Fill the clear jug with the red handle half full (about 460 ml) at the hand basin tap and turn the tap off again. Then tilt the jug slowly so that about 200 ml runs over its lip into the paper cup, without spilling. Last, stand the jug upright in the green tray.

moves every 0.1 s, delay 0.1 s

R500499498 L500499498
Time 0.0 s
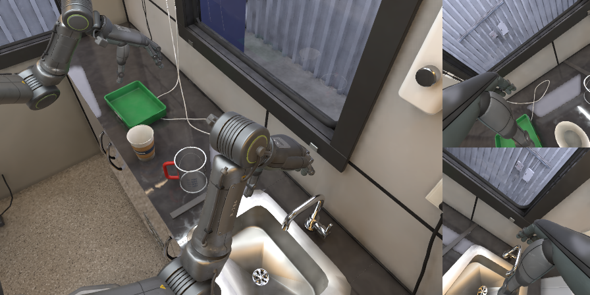C550 R529653356500600500582500557114t518487647i525624648m505625649r485625645l467623622e482666296 L437653457500600500418500442114t518513647i525376648m505376649r485375645l467377622e356659445

R502500498501501501500 L503499495499500499500
R506501496502503502500 L508498490497500497500
R512504493505507504500 L517497480494499494500
R519506490507510506500 L527496469491499490500
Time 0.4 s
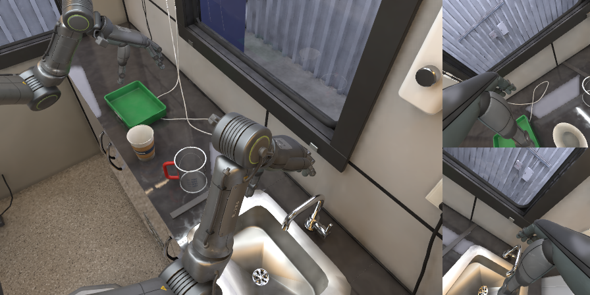C550 R531653355498600502584500555114t518487647i525624648m505625649r485625645l467623622e484666294 L439653455503600497418500442114t518513647i525376648m505376649r485375645l467377622e358660444

R525508487509514508500 L535495459487499487500
R530509484511516510500 L540492452485499485500
R531509482512518510500 L541490448483498485500
R530508480512518511500 L540487446481498485500
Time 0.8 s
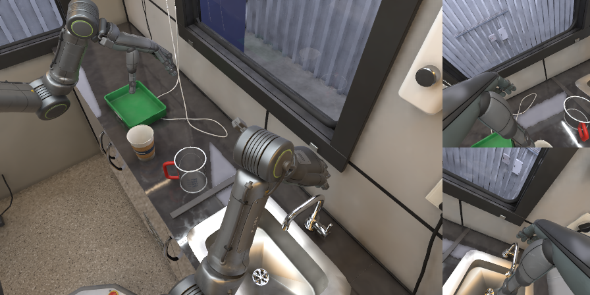C550 R540657352489598514591504540114t518487647i525624648m505625649r485625645l467623622e491665284 L452651440518597481420503441114t518513647i525376648m505376649r485375645l467377622e367666436

R529506479512518511500 L538484445480498485500
R528505479512518511500 L537481444480499485500
R528504479512518511500 L534479446480499486500
R527503478511519511500 L530478448481500487500
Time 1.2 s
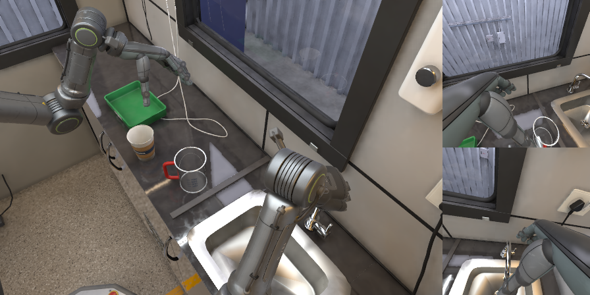C550 R548658347482594528596511524114t518487647i525624648m505625649r485625645l467623622e495663274 L464646423532587463421503439114t518513647i525376648m505376649r485375645l467377622e375669428

R526501476511519512500 L524480457484500489500
R525499476511519512500 L517484467487500492500
R525498476511518511500 L510489479491500495500
R524497476511518511500
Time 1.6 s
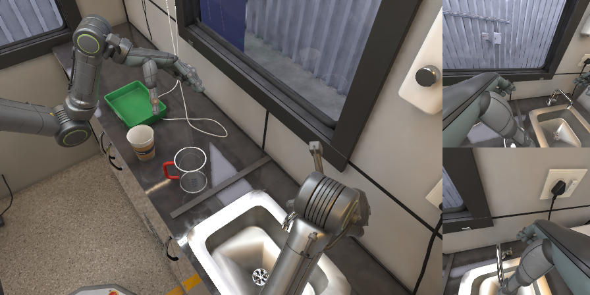C550 R558659339477586546597524503114t518487647i525624648m505625649r485625645l467623622e501659259 L473639408542574448421501438114t518513647i525376648m505376649r485375645l467377622e385673417

R523496475511519511500
R523495474511519511500
R522494474510518511500
R521494476510517510500
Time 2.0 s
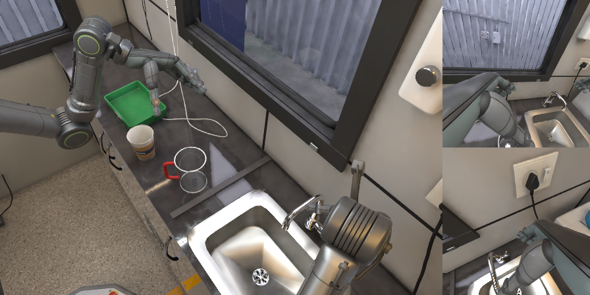C550 R566657331478576561592537487114t518487647i525624648m505625649r485625645l467623622e504654248 L474639407542573446421500438114t518513647i525376648m505376649r485375645l467377622e386673417

R517494480508514508500
R512495484506511506500
R507496490504507504500
hold
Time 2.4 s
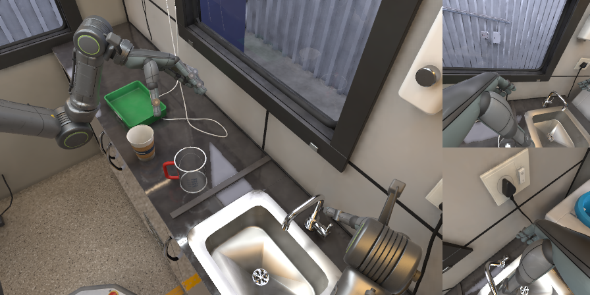C550 R571656326481569570586546478114t518487647i525624648m505625649r485625645l467623622e506651241 L474639407542573446421500438114t518513647i525376648m505376649r485375645l467377622e386673417

L498499500
hold
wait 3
R497498500 L497499500
R496497500
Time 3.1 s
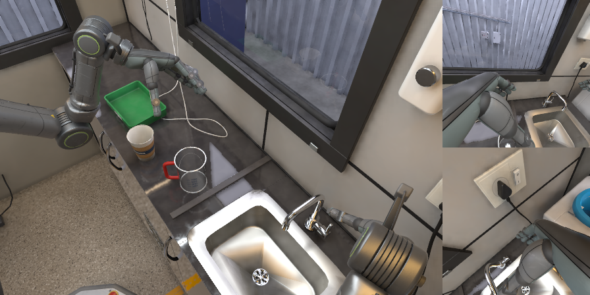C550 R572656325481568571585547477114t518487647i525624648m505625649r485625645l467623622e506651240 L474639407542573446421500438114t518513647i525376648m505376649r485375645l467377622e386673416

hold
L497498500
hold
hold
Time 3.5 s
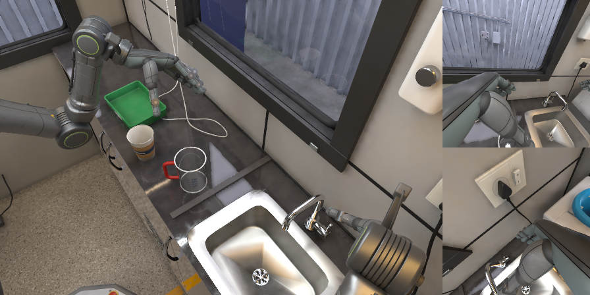C550 R571655325481568571585547477114t518487647i525624648m505625649r485625645l467623622e506651240 L473638407542573446421500438114t518513647i525376648m505376649r485375645l467377622e386673417

hold
L498500500
R499501500e501503504 L498503500e500503500
R499507500e501509504 L498508500e500509500
R499515500e501516504 L499515501e501516500
R498522500e500523504 L499522501e500522499
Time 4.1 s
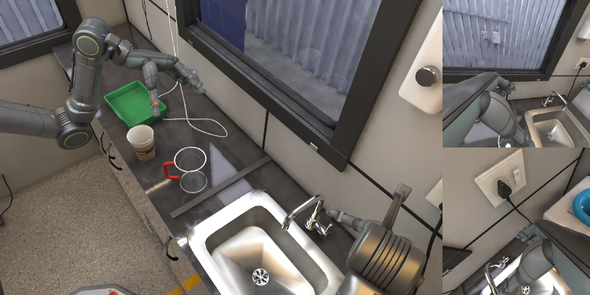C550 R571657325481568571585547477114t518487647i525624648m505625649r485625645l467623622e506653240 L473640407542573446421500438114t518513647i525376648m505376649r485375645l467377622e386675417

R498528500e499528504 L499529501e499528497
R498531500e498530504 L498531500e498531496
R498529500e499529504 L498530500e499530497
R498526500e500528504 L498527500e500528499
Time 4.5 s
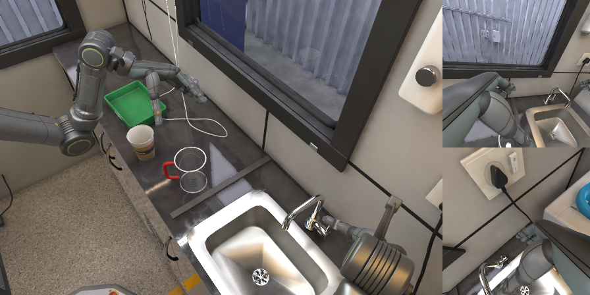C550 R571667325481568571585547477114t518487647i525624648m505625649r485625645l467623622e505663240 L473650407542573446421500438114t518513647i525376648m505376649r485375645l467377622e385685416

R498525500e501527504 L498526500e501527500
R498525501e501528504 L498526500e501527500
R499526501e501528504 L499526500e501527500
R499526501e500528504 L499526500e501527500
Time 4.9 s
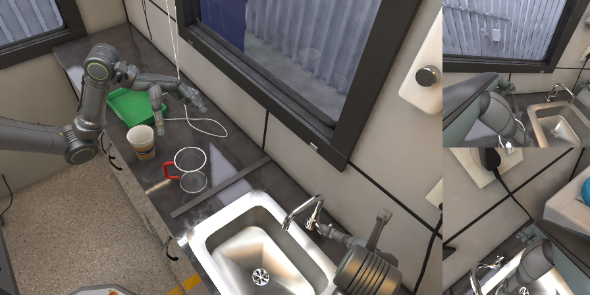C550 R571676325481568571585547477114t518487647i525624648m505625649r485625645l467623622e505672240 L473659407542573446421500438114t518513647i525376648m505376649r485375645l467377622e385694416

R499526500e500527504 L499526500e501527500
R498525500e500527503 L498526500e501527500
R498525500e500527503 L498526500e500527500
R498525500e500527503 L498526500e500527500
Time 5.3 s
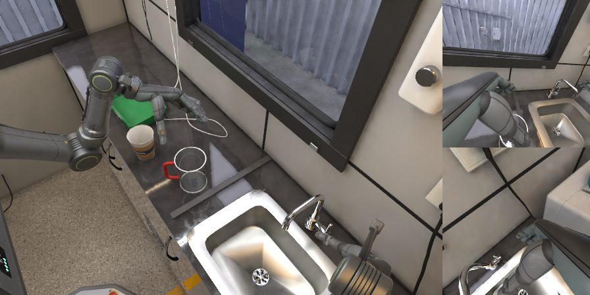C550 R571685325481568571585547477114t518487647i525624648m505625649r485625645l467623622e505681240 L473668407542573446421500438114t518513647i525376648m505376649r485375645l467377622e385703416

R498525500e500527504 L498526501e500526500
R499525500e500527504 L499525501e501526500
R499523500e501526504 L499523500e502525501
R499519500e503523504 L499519500e504522504
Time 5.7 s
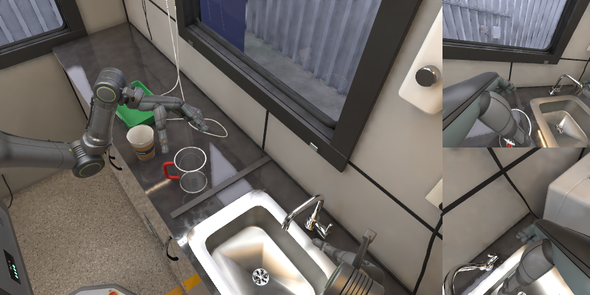C550 R571694325481568571585547477114t518487647i525624648m505625649r485625645l467623622e505690240 L473677407542573446421500438114t518513647i525376648m505376649r485375645l467377622e385712416

R498512500e503517504 L498512500e503515504
hold
R498500500
hold
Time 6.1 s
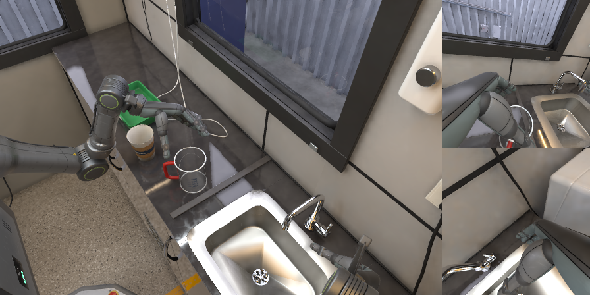C550 R571698325481568571585547477114t518487647i525624648m505625649r485625645l467623622e506694240 L473681407542573446421500438114t518513647i525376648m505376649r485375645l467377622e386715417

hold
hold
L500506499
L502512498
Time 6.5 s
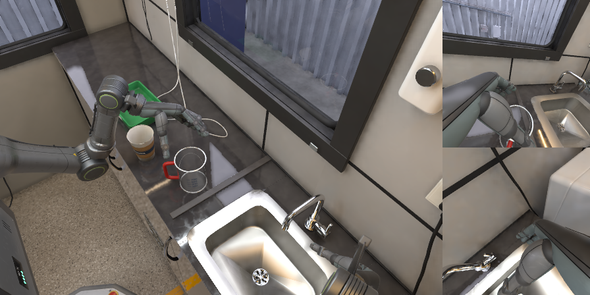C550 R571698325481568571585547477114t518487647i525624648m505625649r485625645l467623622e506694240 L473681407542573446421500438114t518513647i525376648m505376649r485375645l467377622e386716417

L504521495
L505528494
L506532493
L505533494
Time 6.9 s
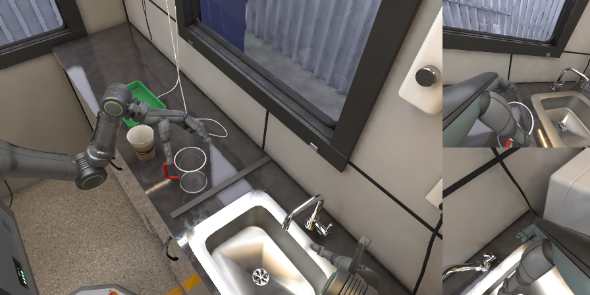C550 R571698325481568571585547477114t518487647i525624648m505625649r485625645l467623622e506694240 L475690405542573446421500438114t518513647i525376648m505376649r485375645l467377622e384721408

L504531494
L503528495
L502524496
L501519497
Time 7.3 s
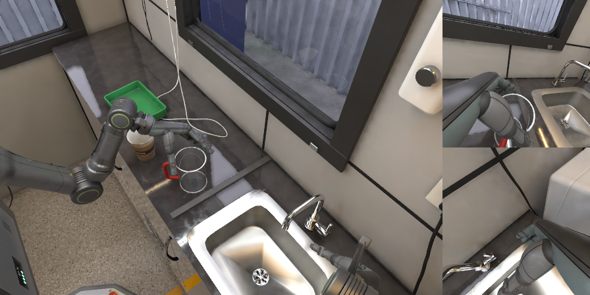C550 R571698325481568571585547477114t518487647i525624648m505625649r485625645l467623622e506694240 L477699403542573446421500438114t518513647i525376648m505375649r485375645l467377622e382727399

L500513498
hold
hold
hold
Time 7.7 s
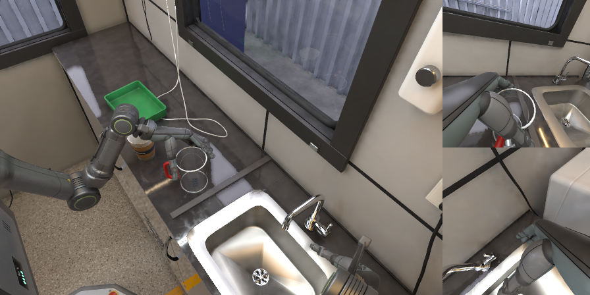C550 R571698325481568571585547477114t518487647i525624648m505625649r485625645l467623622e506694240 L477703402542573446421500438114t518513647i525375648m505375649r485375645l467377622e381728396

hold
Lm500503500r500504500l500502501
Lm500505500r500505500l500503502
Lm500505500r500505500
Lm500505500r500505500
Lm500505500r500505500l500503502
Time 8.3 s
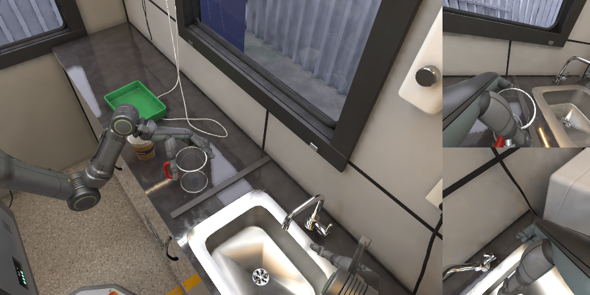C550 R571698325481568571585547477114t518487647i525624648m505625649r485625645l467623622e506694240 L477703402542573447421500438114t518514647i525375648m505380649r485380645l467381624e381728396

Lm500505500r500505500l500504502
Lm500505500r500505500
Lm500505500r500505500
Lm500505500r500505500l500504502
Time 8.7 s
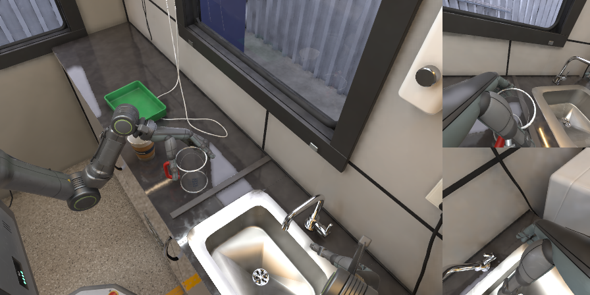C550 R571698325481568571585547477114t518487647i525624648m505625649r485625645l467623622e506694240 L477703402542573447421500438114t518514647i525375648m505387649r485387645l467384626e381728396

Lt500499500m499500500r500499500l500501500
Lt500484504i500508502m500503500
Lt500469505i499516504m500507500
Lt500460504i499520504m501512499
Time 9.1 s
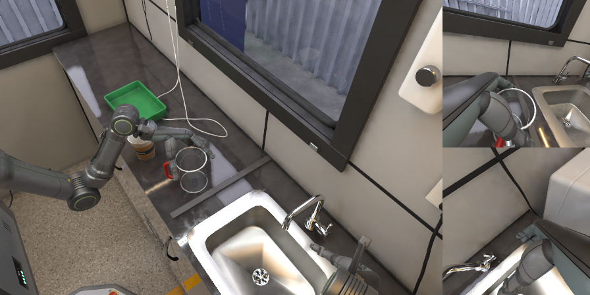C550 R571698325481568571585547477114t518487647i525624648m505625649r485625645l467623622e506694240 L477703402542573446421500438108t519509648i525379649m505388649r485387645l467386627e381728396

Lt500465503m500514499
Lt500466502i499523504m500518499r500502500l500502501
Li499523504m500519499r500503500
hold
Lr500506501
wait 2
Lt498494499i500501500m500514500r500515500l498508502
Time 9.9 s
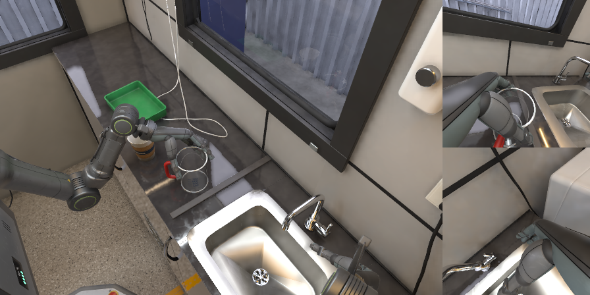C550 R571698325481568571585547477114t518487647i525624648m505625649r485625645l467623622e506694240 L477703402542573447421500438100t519502649i525380650m504388649r485389645l467388627e381728396

Lt498493499i500503501l497514504
Li500502500l497514504
Lt499490500r500509500l500513502
hold
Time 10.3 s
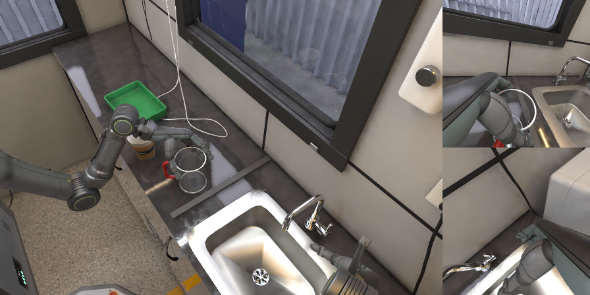C550 R571698325481568571585547477114t518487647i525624648m505625649r485625645l467623622e506694240 L477703403543573447421501438098t518503647i525383650m504392650r485394645l463402632e381728396

Lt499489500m500510499
Lt498490499m500511499l502507500
hold
hold
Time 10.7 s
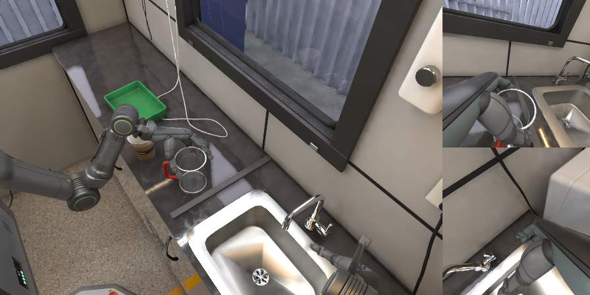C550 R571698325481568571585547477114t518487647i525624648m505625649r485625645l467623622e506694240 L477703403543573447421501438094t521499647i525383650m504392650r484394645l463407631e381729396

Lt496492499
Lt497490499m500512499
Lt497488499m500513499
Lt497488498
Lt495488498m501514499
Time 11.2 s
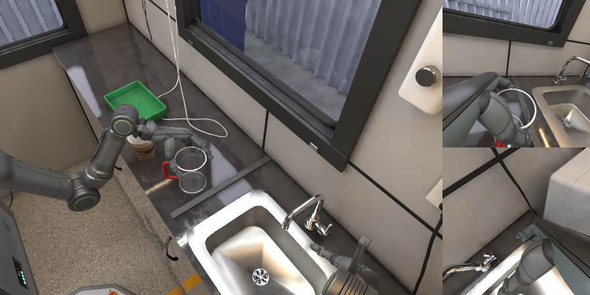C550 R571698325481568571585547477114t518487647i525624648m505625649r485625645l467623622e506694240 L477703403543573447421501438093t523498647i525383650m503392650r484394645l463407631e381729396

L499496500t494488498
L499489500
L502480497499501500500
L507471491499504500500
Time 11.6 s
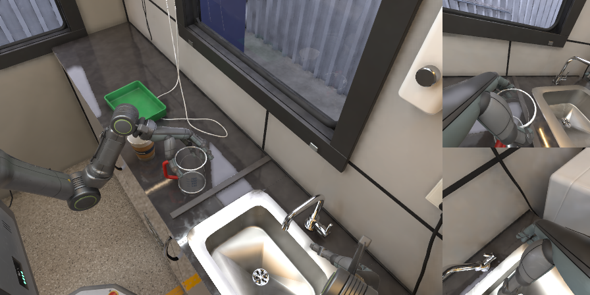C550 R571698325481568571585547477114t518487647i525624648m505625649r485625645l467623622e506694240 L477701402542573447421500438092t524497647i525382650m503392650r484394645l463408631e382727397

L517471480499510499500
L530478468498516499500
L539485458498521498500
L545489452497523497500
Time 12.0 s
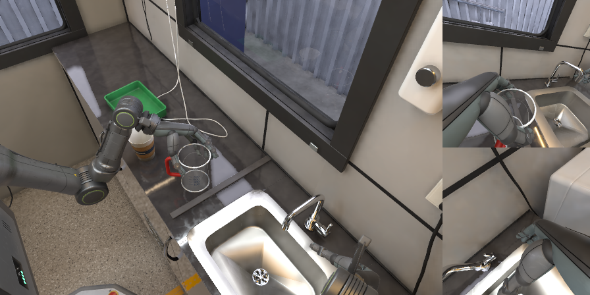C550 R571698325481568571585547477114t518487647i525624648m505625649r485625645l467623622e506694240 L484693395536572441415500448092t524497647i525382650m503392650r484394645l463408631e394721397

L546490450497524497500
L547491450497524497500
L547491450497524497500
L547492450497524496500
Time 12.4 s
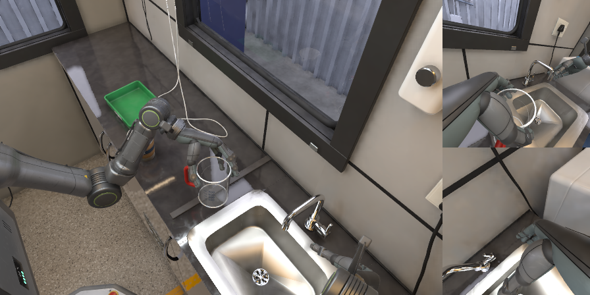C550 R571698325481568571585547477114t518487647i525624648m505625649r485625645l467623622e506694240 L499690378519569431404501474092t524497647i525382650m503392650r484394645l463408631e408714390

L545496452497523496500
L542505456496522497500
L537516463496520498500
L532527471495517499500
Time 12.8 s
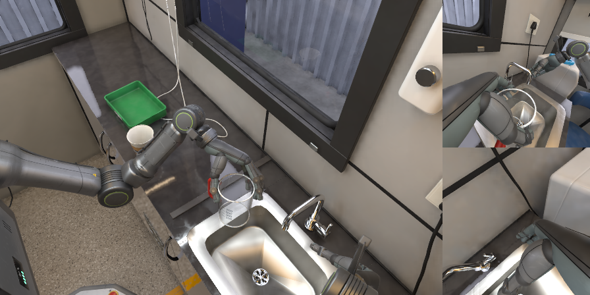C550 R571698325481568571585547477114t518487647i525624648m505625649r485625645l467623622e506694240 L513690362501566425400503501092t524497647i525382650m503392650r484394645l463408631e420704385

L528534477496515500500
L525536481496513500500
L524535482497512499500
L523534482498509499500
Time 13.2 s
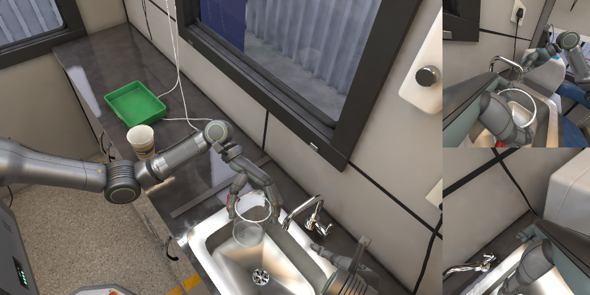C550 R571698325482568571585547477114t518487647i525624648m505625649r485625645l467623622e506694240 L522701354487562423402503519092t524497647i525382650m503392650r484394645l463408631e427696385

L521531482500506499500
L520528482502502499500
L518523484
L515519486503498499500
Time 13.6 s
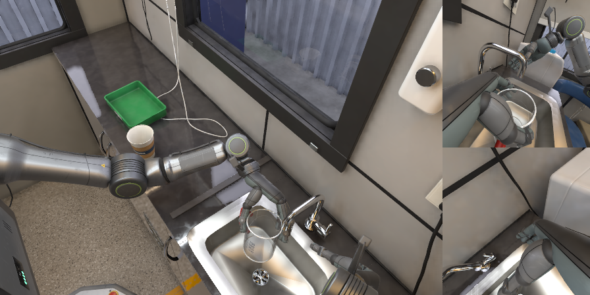C550 R571698325481568571585547477114t518487647i525624648m505625649r485625645l467623622e506694240 L530711348481561423404504527092t524497647i525382650m503392650r484394645l463408631e433687383

L511513490
L505507494502498499500
L501502498
hold
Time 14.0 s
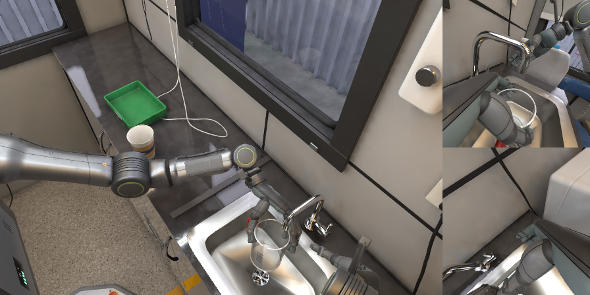C550 R571698325481568571585547477114t518487647i525624648m505625649r485625645l467623622e506694240 L534716344483563424403504525092t524497647i525382650m503392650r484394645l463408631e435685381

hold
hold
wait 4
Rt504502501i500502499
Rt536525502i501512495m500509499r500503499
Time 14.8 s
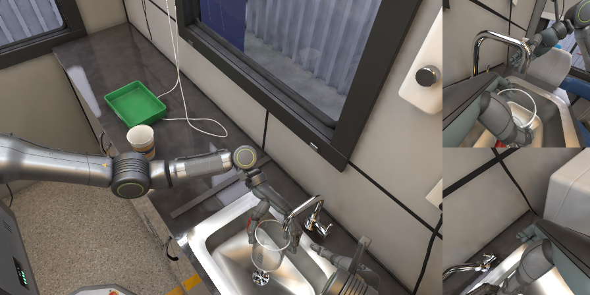C550 R571698325481568571585547477114t518487647i525624648m505625649r485625645l467623622e506694240 L534716344483564425403504525092t524497647i525382650m503392650r484394645l463408631e435685381

Rt566560488i504530483m500522496r499514495l497504497
Rt564592465i505538476m500539486r497524490l493512492
Rt523602446i505533474m501545476r495534481l488521482
Rt482580453i503518483r495531478l489521480
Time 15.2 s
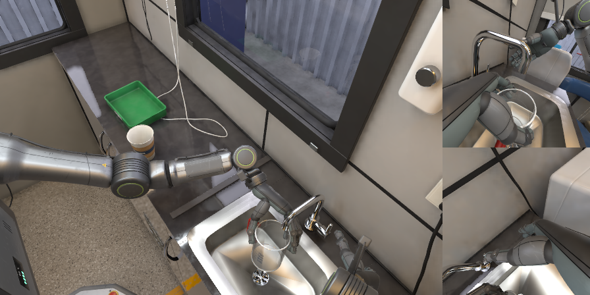C550 R571698325481568571585547477077t593562626i529655631m505657640r483645637l462630618e506694240 L534716344483564425403504525092t524497647i525382650m503392650r484394645l463408631e435685381

Rm500516486l493511488
Rt486512495i500504496m500502498r499503497l497502497
Rt497493507i494485513m499478516r501490509l499502498
Rt495476514i489444529m499421524r503444524l502479514
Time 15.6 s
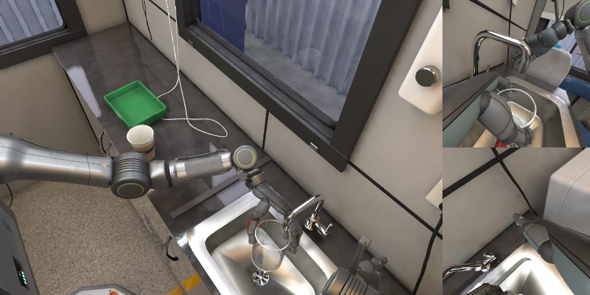C550 R571698325481568571585547477034t570621591i530665622m505679624r479667621l454642607e506694240 L534716344483564425403504525092t524497647i525382650m503392650r484394645l463408631e435685381

Rt481462514i491408527m501383487r506396499l510432514
Rt463453502i496418511m503403452r508397454l518408481
Rt457451495i501447497m503454449r506442436l516432450
Rt459452495l512474456
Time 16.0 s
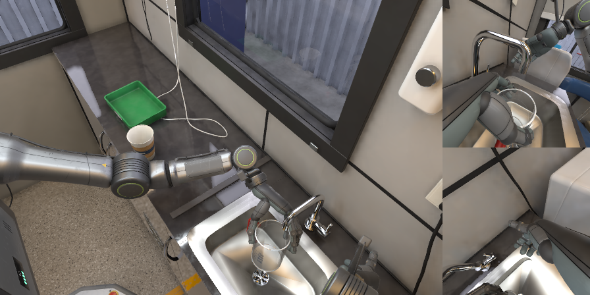C550 R571698325481568571585547477000t567603605i519573652m507555608r487552605l465555606e506694240 L534716344483564425403504525092t524497647i525382650m503392650r484394645l463408631e434685381

Rt464453490i500490497m500497492l504497482
Rt464452488i499492498m500500493l501500494
R500499503t466453490i499494498m500499497l500501496
R503500510t465451488i498495498m500500498l499500497
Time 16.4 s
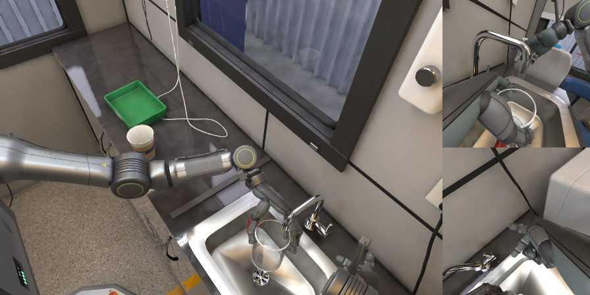C550 R571698325481568571585547477000t562602610i519565650m507551590r488548579l474546573e506694241 L534716344483564425403504525092t524497647i525382650m503392650r484394645l463408631e435685381

R508501520t483449481m500501499l500500499
R513503533t487463495i498498499m500501499 L497498500
R518505544500501500500t495489499m500501499
R520507552t497494498m500500499
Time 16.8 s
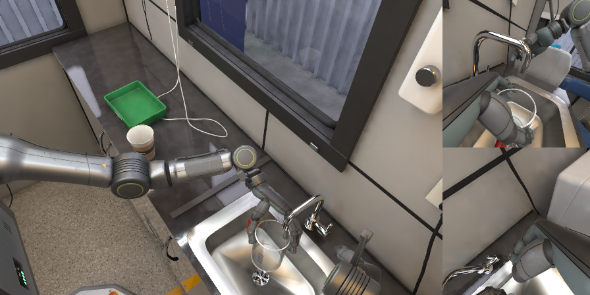C550 R575699332481568571585547477000t531556597i520559648m507552589r488548579l474546571e507693251 L534716344483564425403504525092t524497647i525382650m503392650r484394645l463408631e434685381

R515511551t497496498
R504515543499501499500t497498499i499499500
R494518533t497500500
R488519525
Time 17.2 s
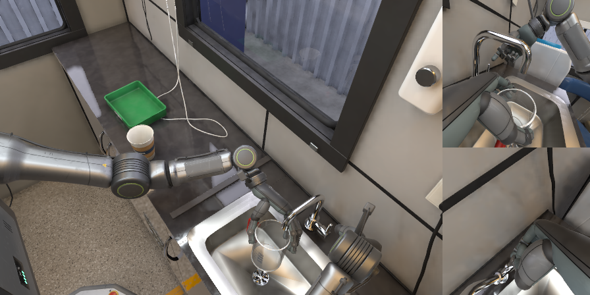C550 R580704348481568571585548477000t528552596i520559649m507552588r488548579l474546571e506693267 L534716344483563425403504525092t524497647i525382650m503392650r484394645l463408631e434686381

R486517517
R485511508t499500500
R485505500i500499500 L498498500
R485501495t499500500
